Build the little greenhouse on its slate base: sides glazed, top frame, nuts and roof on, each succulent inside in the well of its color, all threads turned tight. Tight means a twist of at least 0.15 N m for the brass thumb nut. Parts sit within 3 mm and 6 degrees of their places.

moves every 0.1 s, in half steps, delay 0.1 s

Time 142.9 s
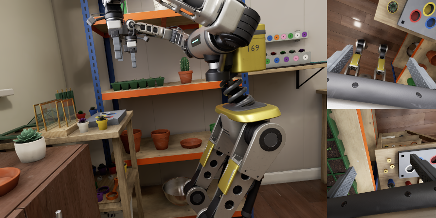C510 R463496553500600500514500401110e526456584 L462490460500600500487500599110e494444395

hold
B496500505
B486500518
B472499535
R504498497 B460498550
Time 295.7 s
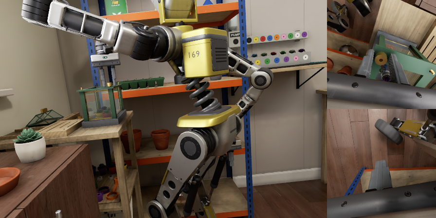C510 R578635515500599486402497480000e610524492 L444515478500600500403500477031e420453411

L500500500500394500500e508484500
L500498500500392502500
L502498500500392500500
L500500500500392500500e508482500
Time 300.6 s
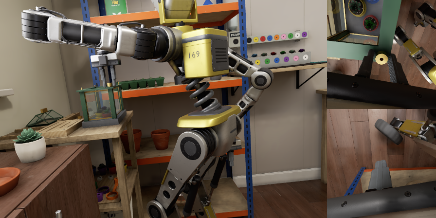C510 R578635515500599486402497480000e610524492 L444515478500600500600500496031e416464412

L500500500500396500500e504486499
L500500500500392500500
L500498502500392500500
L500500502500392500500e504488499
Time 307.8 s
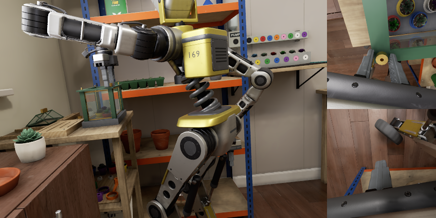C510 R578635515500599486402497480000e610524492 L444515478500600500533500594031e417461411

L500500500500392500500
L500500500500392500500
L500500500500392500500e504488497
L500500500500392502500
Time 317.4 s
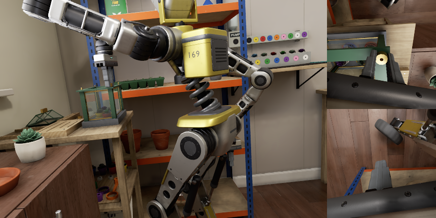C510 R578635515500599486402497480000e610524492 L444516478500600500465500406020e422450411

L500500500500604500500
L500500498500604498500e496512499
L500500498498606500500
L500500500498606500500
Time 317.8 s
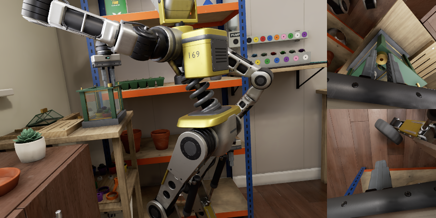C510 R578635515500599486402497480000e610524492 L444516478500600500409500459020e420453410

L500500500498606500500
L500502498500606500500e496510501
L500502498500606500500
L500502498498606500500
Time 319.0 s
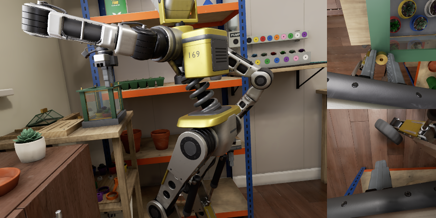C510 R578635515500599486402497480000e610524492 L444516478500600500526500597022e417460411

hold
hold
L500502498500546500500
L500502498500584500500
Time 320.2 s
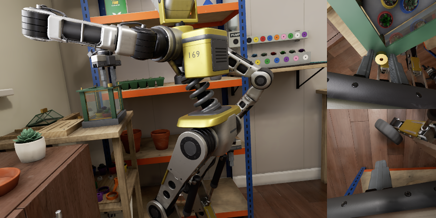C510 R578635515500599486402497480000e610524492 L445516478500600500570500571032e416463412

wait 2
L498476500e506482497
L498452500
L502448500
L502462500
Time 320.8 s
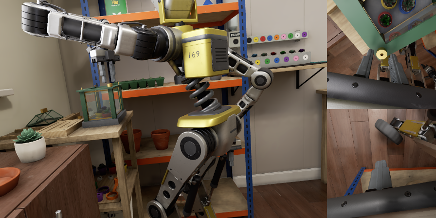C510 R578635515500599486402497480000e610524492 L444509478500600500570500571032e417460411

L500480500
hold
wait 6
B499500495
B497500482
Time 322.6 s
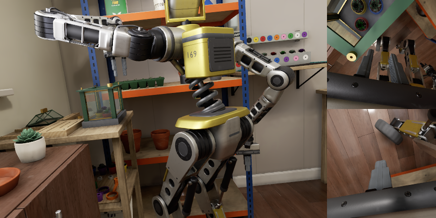C510 R593635497496599486400497505000e619524466 L455505495500600500586500551032e412458437

R498500502
hold
hold
hold
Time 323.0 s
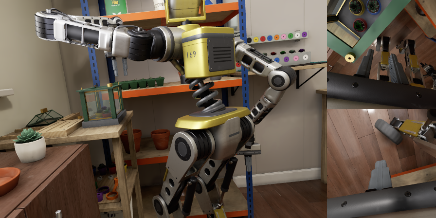C510 R593635497496599486400497506000e619524466 L455505495500600500586500551032e412458438

L493500503500490500500
L485500509500478500500
L482500512500470500500
L480500512500466500500
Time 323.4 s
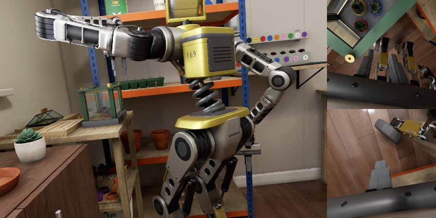C510 R593635497496599486400497506000e619524466 L453505496500600500582500557032e412459438

L478500512500464500500
L476500513500462500500
L476500513500462500500
L478500512500464500500
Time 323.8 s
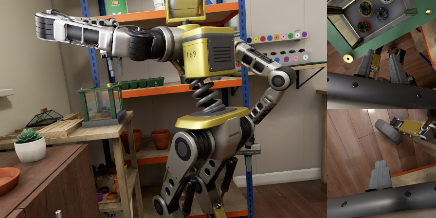C510 R593635497496599486400497506000e619524466 L448505499500600500564500577032e412459437

L478500512500464500500e502494500
L476500515500464500500e502492500
L476500515500464502500
L478500514500464502500
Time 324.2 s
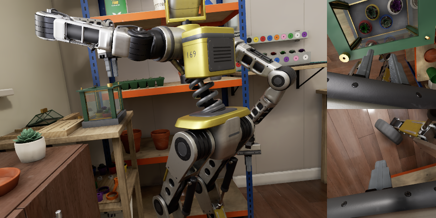C510 R593635497496599486400497506000e619524466 L443505502501600500540500592032e412458437

L478500512500462500500
L476500513500462500500
L476500513500464500500
L478500512500464500500
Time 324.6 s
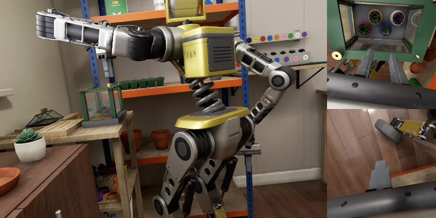C510 R593635497496599486400497506000e619524466 L438505505500600500512500599032e412458438

L478500512500464500500
L478500514500464502500
L478500514500464502500e503492504
L476500513500464500500e503492504
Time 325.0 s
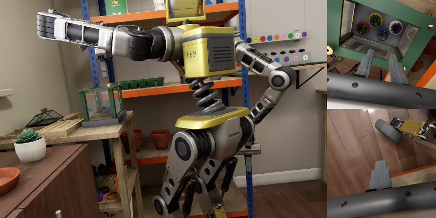C510 R593635497496599486400497506000e619524466 L433505508500600500485500599032e412458440

L476500513502464500500e501498504
L478500514502464500500e501498506
L478500512500464500500e502496508
L478500512500462500500
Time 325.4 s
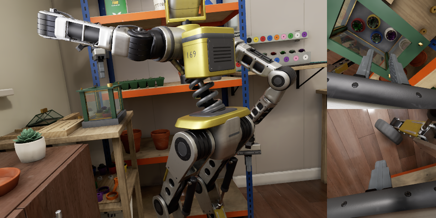C510 R593635497496599486400497506000e619524466 L429505510500600500461500592032e412457441

L478500512500462500500
L476500513500464500500
L476500513500464500500
L476500515500464500500
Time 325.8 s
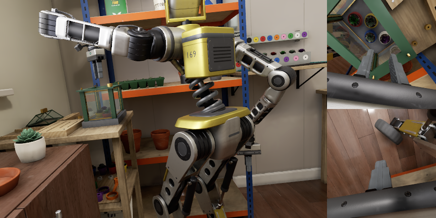C510 R593635497496599486400497506000e619524466 L423505514500600500434500576032e412457442

L478500514500464502500
L480500512500466502500
L487500507500480500500
hold
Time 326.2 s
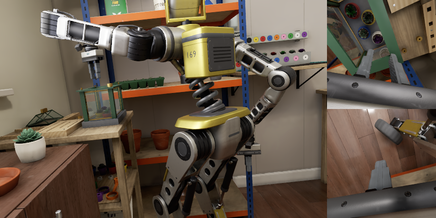C510 R593635497496599486400497506000e619524466 L418505516499600500417500555032e413456445

hold
L500500500500500500500
L498500500500496500500
L491500506500484500500
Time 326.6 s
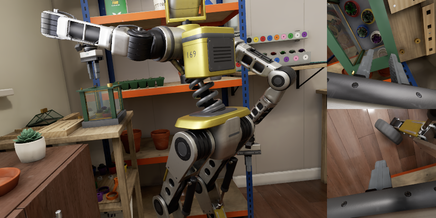C510 R593635497496599486400497506000e619524466 L418505517500600500415500552032e413456445

L482500512500472500500
L476500515500464500500e504492511
L476500513500462500500e504492511
L478500512500464502500e504494511
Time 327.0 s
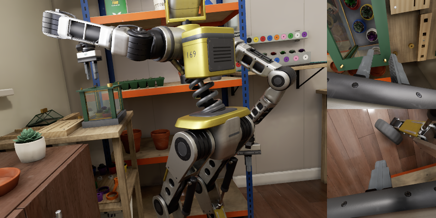C510 R593635497496599486400497506000e619524466 L414505519500600500405500532032e413456447

L478502512500464502500
L478502514500464500500
L476504515500464500500
L476506513500462500500
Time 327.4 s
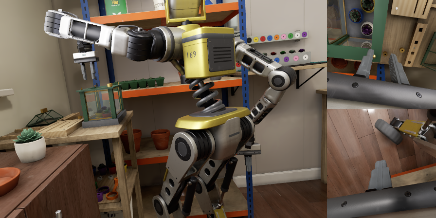C510 R593635497496599486400497506000e619524465 L409506522500600500400500505032e414455450

L478508512500462500503
L478508512500464500500
L478510514500464500500
L478512514500464500500
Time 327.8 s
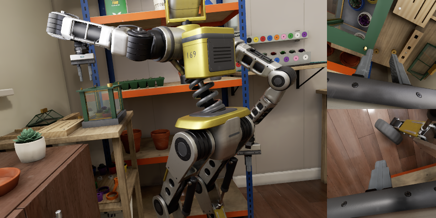C510 R593635497496599486400497506000e619524465 L404507524500600499402500481035e414456453

L476514513500464502500
L476516513500464502500
L478520512500464500500
L478524514500464500500
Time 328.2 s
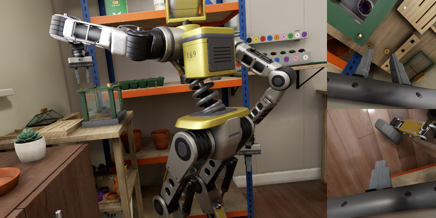C510 R593635497496599486400497506000e619524465 L399510527500600499411499454035e415457457

L476526515500464500500
L476532513500464500500
L478538512500462502500e503510518
L478544512500462502500
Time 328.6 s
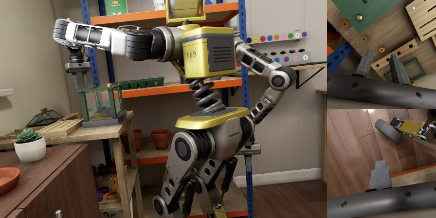C510 R593635497496599486400497506000e619524465 L394517531500600499430500429035e415460462

L478548514502464500500
L476552515502464500500
L476552513500464500500
L478552512500464500500
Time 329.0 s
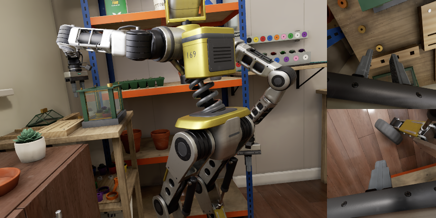C510 R593635497496599486400497506000e619524465 L389527533500600500449500414035e416464467

L478556512500464500500
L478562514500464502500
L480566512500468502500
L485562509500480500500
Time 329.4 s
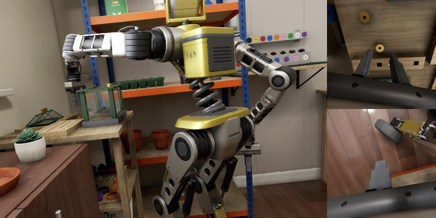C510 R593635497496599486400497506000e619524465 L384541537500600500478500403035e417472473

L493552503500490500500
L498532500
L500510500
hold
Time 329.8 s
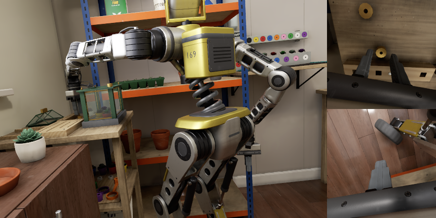C510 R593635497496599486400497506000e619524465 L383550537501600499485499401035e419479477

hold
hold
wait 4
L500514500
L500528500
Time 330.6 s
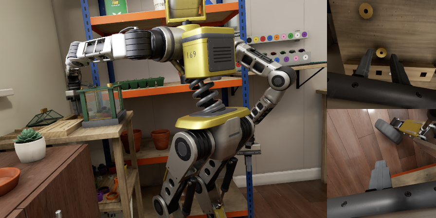C510 R593635497496599486400497506000e619524465 L383550537500600500485500401035e419479477

L500534500
L500530498
L500516500
L500506500
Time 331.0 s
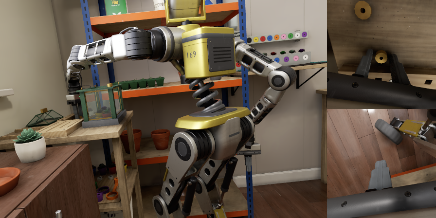C510 R593635497496599486400497506000e619524465 L383556537500600499485500401035e419483478

hold
L500504500500500500476
hold
hold
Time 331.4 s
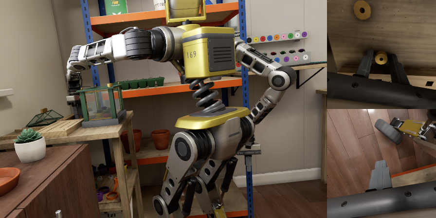C510 R593635497496599486400497506000e619524466 L383557537500600500485500401033e419483478

hold
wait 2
L502480500
L502454500500498500500
L506426497500492500500
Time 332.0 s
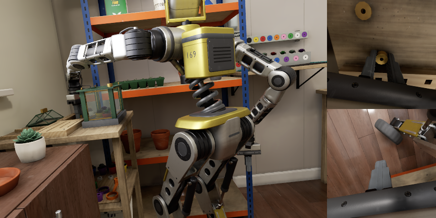C510 R593635497496599486400497506000e619524465 L383554537500600500485500401021e419482478

L509414496500488500500
L514404497500482500500
L518398497500478498500e501438485
L518396497500478498500
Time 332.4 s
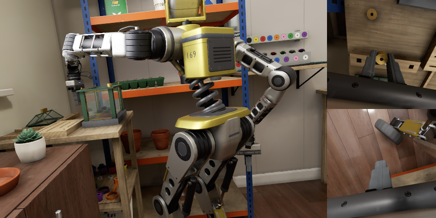C510 R593635497496599486400497506000e619524465 L385537537500600500494500400021e417471473

L518398497498476500500
L521412494498472500500
L526430495500468500500
L527454493500466500500
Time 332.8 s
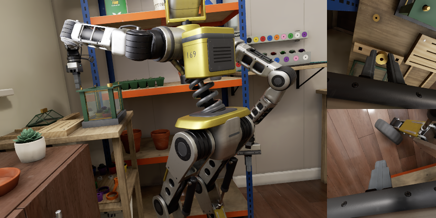C510 R593635497496599486400497506000e619524465 L389514536500600500516500401021e419459470

L527474495500464498500
L527488495500464498500
L527492495500464500500
L529496492500464500500
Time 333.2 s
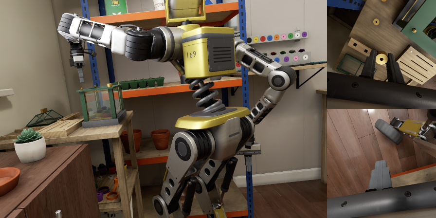C510 R593635497496599486400497506000e619524466 L395509535500600500538499408021e419454467

L529498492500464500500
L529500494500464500500
L527500495500464500500
L527498495500462498500
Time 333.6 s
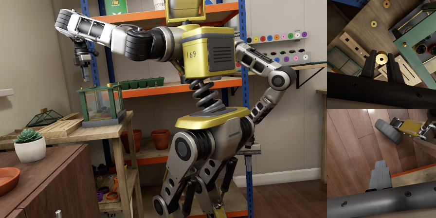C510 R593635497496599486400497506000e619524466 L401508533500600500562500422021e419452463

L527494495500462498500
L527490495500464500500
L529488492500464500500
L529484492500464500500e508476490
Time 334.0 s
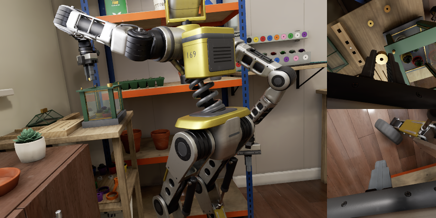C510 R593635497496599486400497506000e619524466 L408507532500600500583500445021e419449461

L527484495500466500500
L522498496500470500500
L516518497500478500500
L508532498500488500500
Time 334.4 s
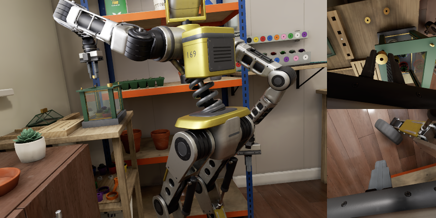C510 R593635497496599486400497506000e619524466 L413505531500600500593500464021e420445459

L504536499
L500524500
hold
hold
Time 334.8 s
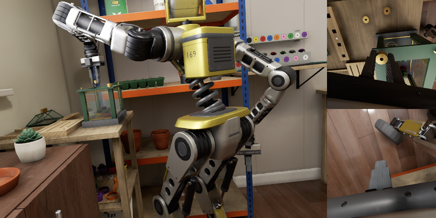C510 R593635497496599486400497506000e619524466 L414511530500600500595500469021e420447459

hold
L496502489
L494506479
L495510485
L497512494
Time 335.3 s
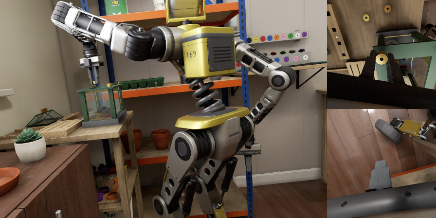C510 R593635497496599486400497506000e619524466 L413512528500600500595500469021e419447457

L500514500
L500512500
hold
L500502500
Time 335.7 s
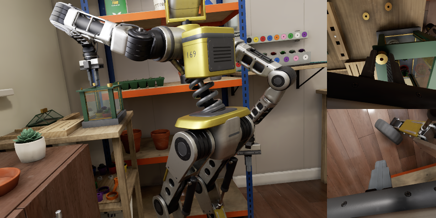C510 R593635497496599486400497506000e619524466 L413514527500600500595500469021e418448456

hold
hold
L500502500500546500500
L500502500500590500500
L500502500498606500500
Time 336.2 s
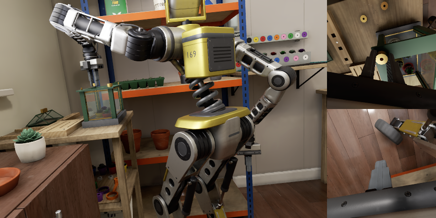C510 R593635497496599486400497506000e619524466 L413515527500600500586500448021e418449456

L500502500500608500500
L500502500500610500500e496510499
L500502500500610500500
L500502500500608500500
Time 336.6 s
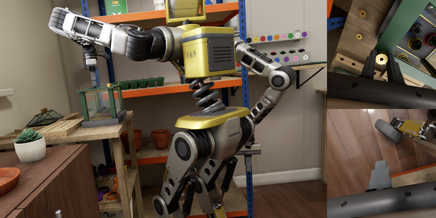C510 R593635497496599486400497506000e619524466 L413515528500600500521500402021e416452456

L500502498500608500500
L500502498500610500500
L500502500498610500504
L500502500498608500500e498506502
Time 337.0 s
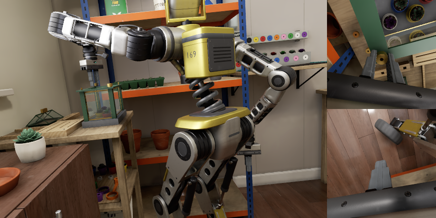C510 R593635497496599486400497506000e619524466 L413515527500600500443500418021e415455455

L500502498500608500500
L500502498500608500500
L500502500500608500500
L500502500500610500500
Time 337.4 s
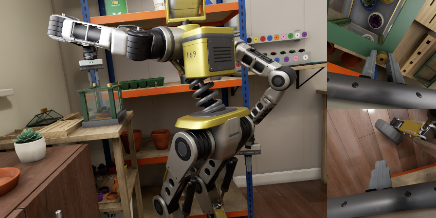C510 R593635497496599486400497506000e619524466 L413515527500600500403500475021e414457455

L498502500500610500500e498506500
L498502500498608500500
L500502500498608500500
L500502500500608500500
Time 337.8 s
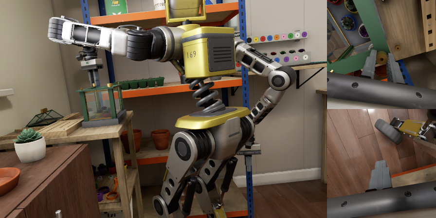C510 R593635497496599486400497506000e619524466 L413515528500600500421500562021e413459455

L500502498500608500500
L498502498500610500500e498506500
L500502500500610500500
L500502500498608500500
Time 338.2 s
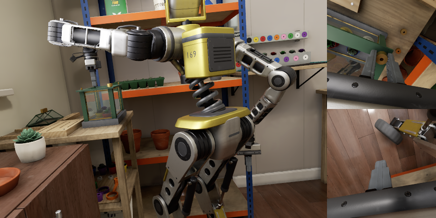C510 R593635497496599486400497506000e619524466 L413515527500600501491499600021e413462455

L500502500498608500500
L500502500500608500500
L498500500500608498500e500500502
L500500500498610500500
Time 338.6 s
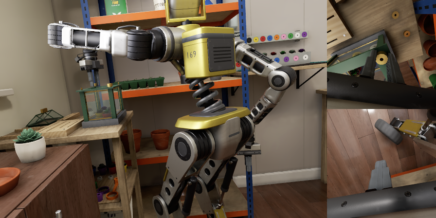C510 R593635497496599486400497506000e619524466 L413515527500600501566499575021e412464455

L500502500500602500500
L500502500500564500500
hold
L500500500498504500500
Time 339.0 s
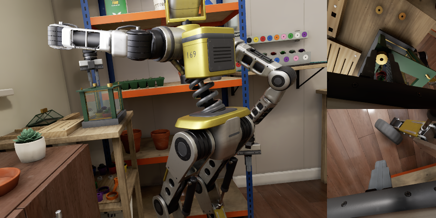C510 R593635497496599486400497506000e619524466 L413515527500600500597500526021e412465455

hold
hold
L500500500500454500510
L500500500500408500500
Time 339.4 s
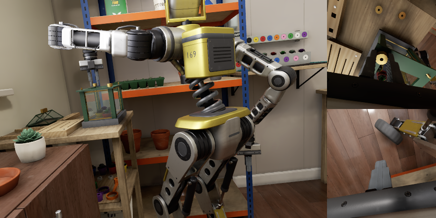C510 R593635497496599486400497506000e619524466 L413515527500600500597500525021e412465456

L500500500500392500500
L500500500500392500500e502490500
L500500500500392500500
L500500500500392500500
